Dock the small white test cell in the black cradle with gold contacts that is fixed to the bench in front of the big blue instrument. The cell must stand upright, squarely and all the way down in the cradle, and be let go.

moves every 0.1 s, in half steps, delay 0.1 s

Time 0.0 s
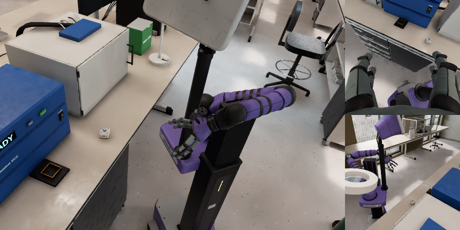C540 R529694439423564501490486599126t518426647i518574647m482574647r482426647e642664489

hold
R503492500t500506500i500494500m500494500r500506500
R507482502499498498500t500512500i500489500m500489500r500511500
R517462504497494500500t500511500i500489500m500489500r500511500
R529442506494490500500t500509499i500490499m500490499r500510499
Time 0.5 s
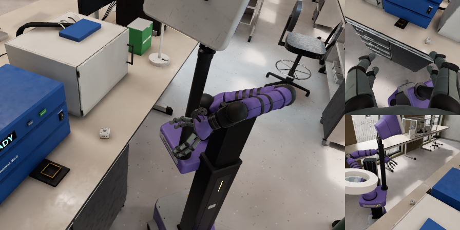C540 R530691439423564500489487599113t518435647i518565647m482565647r482435647e642663490

R548422506493488501500t500506500i500489500m500489500r500511500
R563408509493484501500t500505500i500496500m500496500r500504500
R579406511494482502500t500505500i500495500m500495500r500505500
R591414516495482507500t500498500i500495500m500495500r500505500e519508579
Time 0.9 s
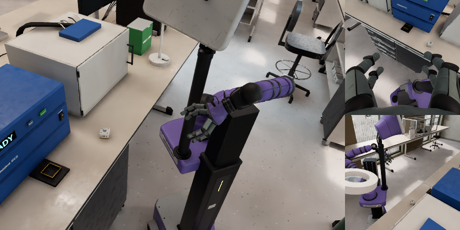C540 R542673441424564488478492597095t518444647i518555647m482555647r482445647e644661502

R599426525495484510500t500507501i500480500m500480500r500520500e523522581
R602436538494486511500t500502500i500499500m500499500r500501500e525536581
R594446559496488511500t500506500i500496500m500496500r500504500e523542581
R582456580498490510500t500500499i500509499m500509499r500491499e515542585
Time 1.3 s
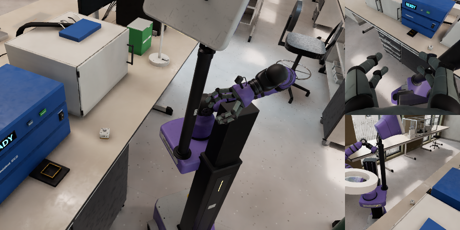C540 R563657448422557475467495594081t518448647i518545647m482545647r482455647e648665520

R557460599e507532584
R529462613e496520578
R504464618500502497500t500499500i500502500m500502500r500498500e488510571
R489468621500502494500e483502563
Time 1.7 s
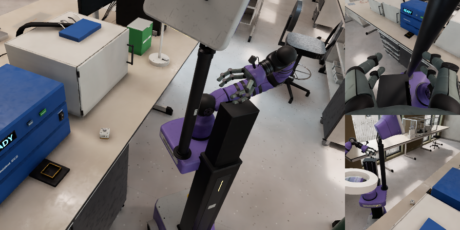C540 R573648474421555472463495593087t518448646i518552646m482552646r482448646e648673543

R473472621501504492500e479494558
R458478619501506492500e475490554
R443488611499506493500e474492549
R429500604498506494500e476496545
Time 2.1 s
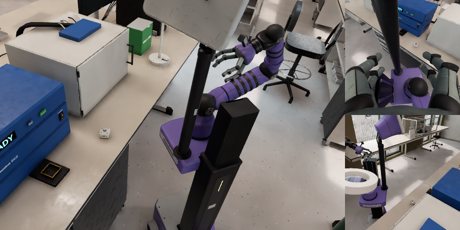C540 R566643496424559472464498593088t518448647i518552646m482552646r482448646e644672553

R412514585496508498500e480500538
R398530559494508502500e485502529
R388538536494508508500e489500518
R381540519493508514500e492494507
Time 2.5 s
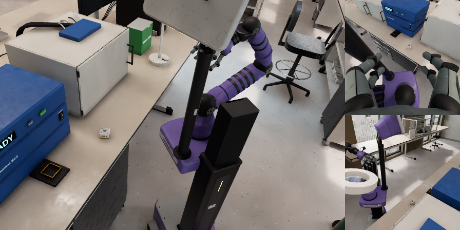C540 R545647513424558473468502595088t518448647i518552646m482552646r482448646e639671563

R378536506494510518500e493480495
R377532501496510520500e490466482
R375528500496512520500e485450471
R374526498497512521500e478434456
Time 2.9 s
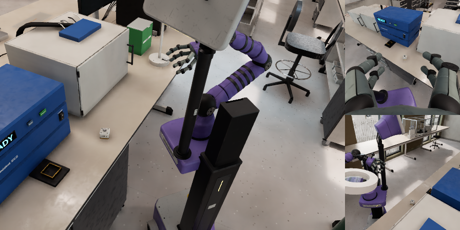C540 R515655514415546477475503597088t518448647i518552646m482552646r482448646e635663561

R374526495499512520500e470418438
R374530495500512518500e456406419
R376534494500512516500e439396396
R378538494501514513500e421394375
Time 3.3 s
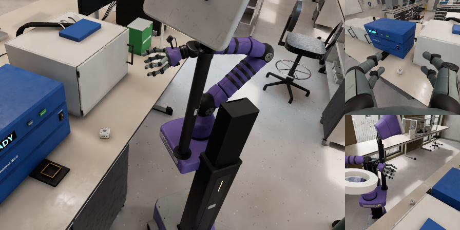C540 R490660513409537483483502598088t518448647i518552646m482552646r482448646e629648550

R384548492502514511500
R390560489502510506500
R400572489503510500500
R410584488502510496500e364452411
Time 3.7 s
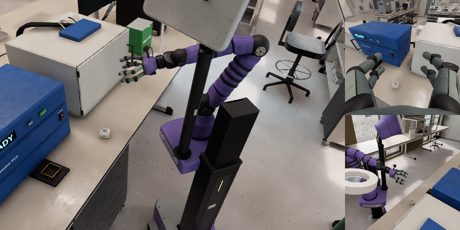C540 R465671511406532492491499600088t518448647i518552646m482552646r482448646e608627522

R426596482501508492500e366466452
R442610482501506486500e373478478
R462618477501504480500
R479620473500502476500
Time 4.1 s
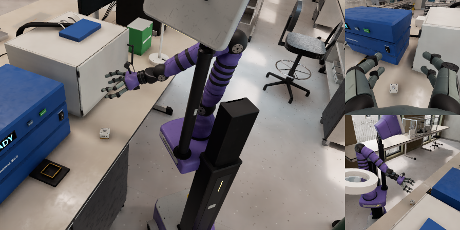C540 R451693507409541498497498600088t518448647i518552646m482552646r482448646e579619509

R493618474499500474500
R503614473498498473500
R510602475499498474500
R514588477500498479500
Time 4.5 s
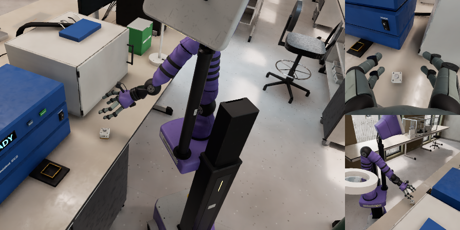C540 R450719501418558498497499600088t518448647i518552646m482552646r482448646e555619520

R514574483500498482500
R512558487500498484500
R511540491498498489500
R509524492499498493500
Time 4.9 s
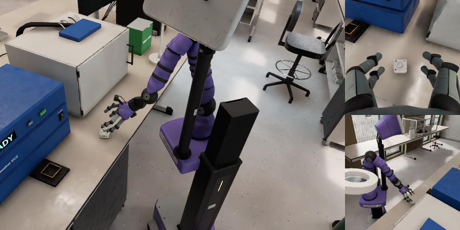C540 R453735498426568497495500600088t518448647i518552646m482552646r482448646e538623527

R505514496
hold
hold
hold
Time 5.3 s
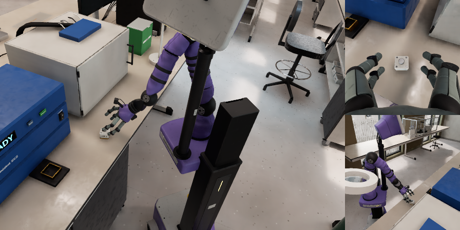C540 R454737497428569496494500600088t518448647i518552646m482552646r482448646e535625528

R493508498499502498500t500504500i500497500m500497500r500503500
R483520496500504500500t500509500i500492500m500492500r500508500
R478530496500504500500t500512500i500488500m500488500r500512500
R478534496500506500500i500495500m500495500r500505500
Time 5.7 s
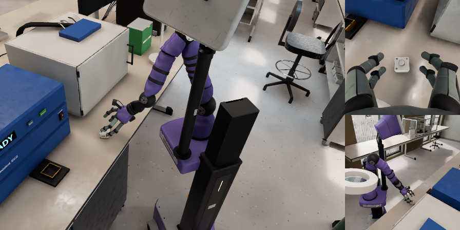C540 R451740497428569497496500600076t518454647i518547646m482547646r482453646e531626529

R480530499t500505500i500495500m500495500r500505500
R485524497t500495500i500495500m500495500r500505500
R492516499t500506499i500480497m500480497r500520497
R494508500t500502500i500498500m500498500r500502500
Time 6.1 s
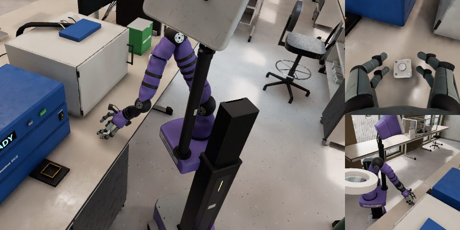C540 R447747496428569499499500600065t518458647i518539646m482539646r482461646e520632532

R497504500t500512499i500490499m500490499r500510499
Rt500499500i500508501m500508501r500492501
hold
hold
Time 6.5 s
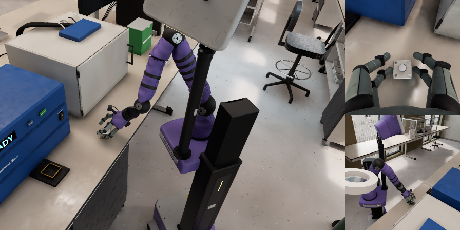C540 R447747496428569499499500600052t518465646i518533646m482533646r482467646e518633532

hold
Rt500504500i500495500m500495500r500505500
Rt500510500i500489500m500489500r500511500
Rt500512500i500488500m500488500r500512500
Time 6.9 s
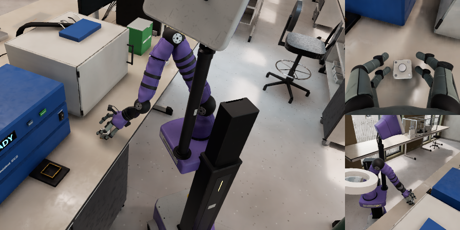C540 R447747496428569499499500600055t518464646i518536646m482536646r482464646e518633532

Rt500502500i500498500m500498500r500502500
Rt500507498i500489497m500489497r500511497
Rt500514495i500478492m500477492r500524492
Rt500523492i500467487m500465486r500535486
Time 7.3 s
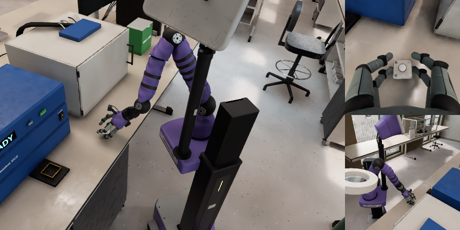C540 R447747496428569499499500600032t518475645i518523645m482528646r482472646e519633532

Ri500476490r500534486
Rt500506498i500491497m500469488r500531488
Rt500486507i500522510m500496501r500504501
R500496500
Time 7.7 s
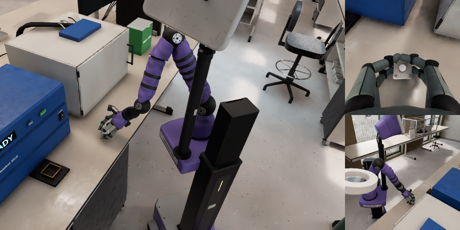C540 R447748496428569499499500600000t518489641i518503638m482527646r482473646e518634532

R500490500m500495501r500506501
R499478498m500493500r500508500
R499460496t500499500i500502500m500492499
R497448487m500491498r500509498
